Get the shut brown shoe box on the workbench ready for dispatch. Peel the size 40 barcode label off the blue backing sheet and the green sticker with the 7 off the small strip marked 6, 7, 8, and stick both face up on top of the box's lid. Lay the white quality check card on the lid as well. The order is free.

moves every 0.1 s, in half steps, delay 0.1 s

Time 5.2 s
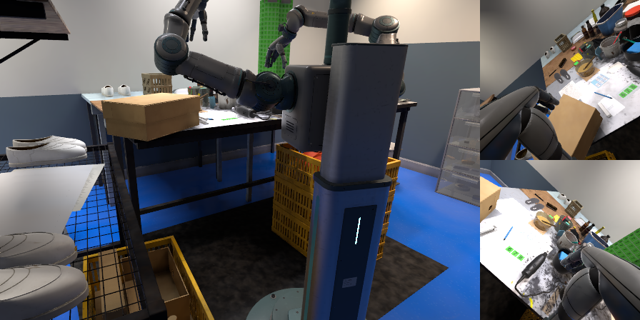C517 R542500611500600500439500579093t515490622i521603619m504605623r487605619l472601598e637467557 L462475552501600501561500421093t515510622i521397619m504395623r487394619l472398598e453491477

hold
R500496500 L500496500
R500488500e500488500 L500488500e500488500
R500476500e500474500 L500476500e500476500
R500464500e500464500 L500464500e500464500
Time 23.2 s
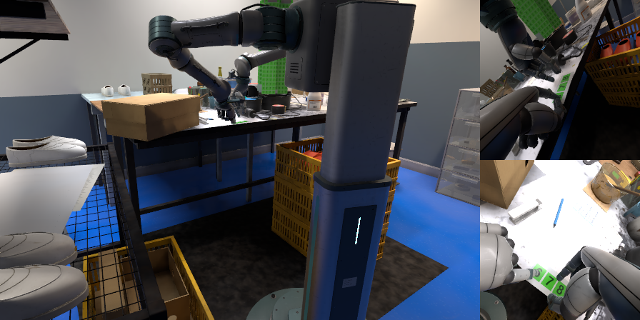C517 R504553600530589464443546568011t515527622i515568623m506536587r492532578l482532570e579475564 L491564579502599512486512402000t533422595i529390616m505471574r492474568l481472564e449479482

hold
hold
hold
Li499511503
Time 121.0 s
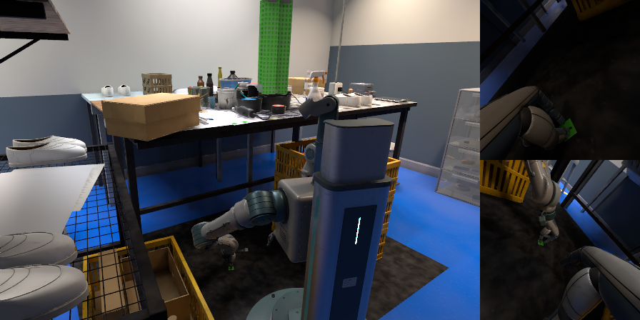C517 R555722579500600500414499552093t515490622i524603619m506605623r492532578l482532570e588590566 L494759593501600494507494400000t515462624i516442621m506463587r492468578l482468570e470657506

Li499495501
Li500499500
Li500499500
Li500501500
Li500499500
hold
Li500501500
Li500499500
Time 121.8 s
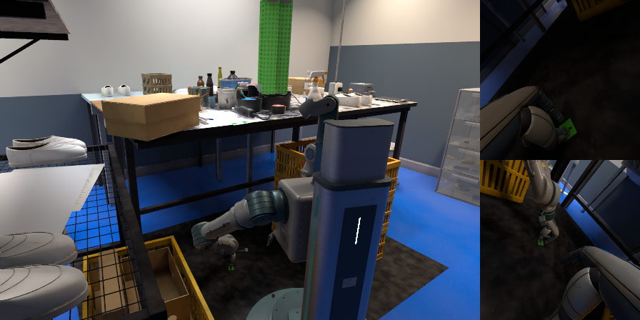C517 R555722579500600500414499552093t515490622i524603619m506605623r492532578l482532570e588590566 L494759593501600494507494400000t515462624i516435622m506463587r492468578l482468570e470657506

hold
Li500501500
Li500499500
Li500500501
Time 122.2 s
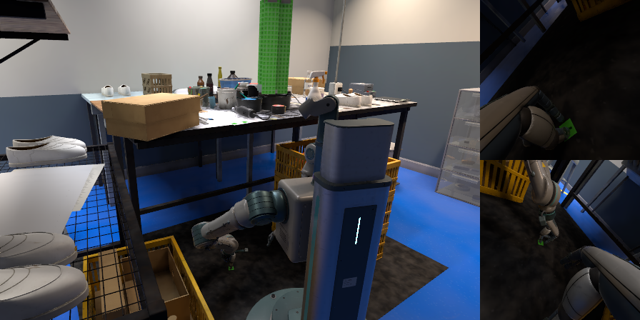C517 R555722579500600500414499552093t515490622i524603619m506605623r492532578l482532570e588590566 L494759593501600494507494400000t515462624i516435622m506463587r492468578l482468570e470657506

Li500501500
Li500501500
Li500503499
Li500504499
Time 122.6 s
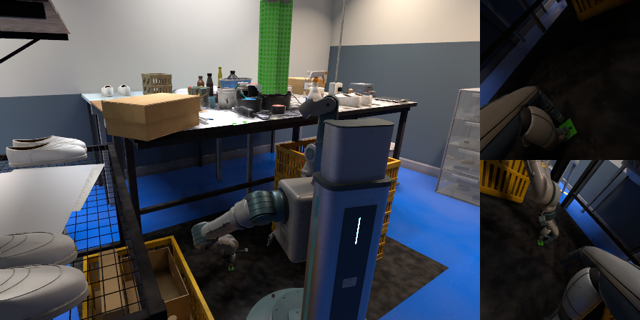C517 R555722579500600500414499552093t515490622i524603619m506605623r492532578l482532570e588590566 L494759593501600494507494400000t515462624i516436622m506463587r492468578l482468570e470657506

Li500502499
Li500497500
Li499496501
Li499496501
hold
